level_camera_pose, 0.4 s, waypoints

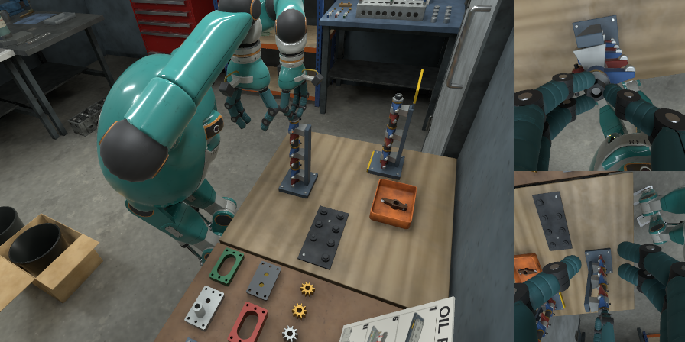R -46 402 596, 0 100 0, -87 0 49, 33, tips 0 -26 145, 12 25 147, -12 25 147. L 51 502 770, 0 100 0, -61 0 -79, 6, tips 0 12 145, 12 -12 146, -12 -11 146. Base. Camera 780, -7 68 73, 100 10 0
R488600399500600500413500549033t500500500i500500500m500500500 L513625442500600500439500421006t500500500i500500500m500500500 B500500500

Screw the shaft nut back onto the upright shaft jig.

R489600399500600500413500549034 L512625443499600500400499498000t500490496i500506497m500507497
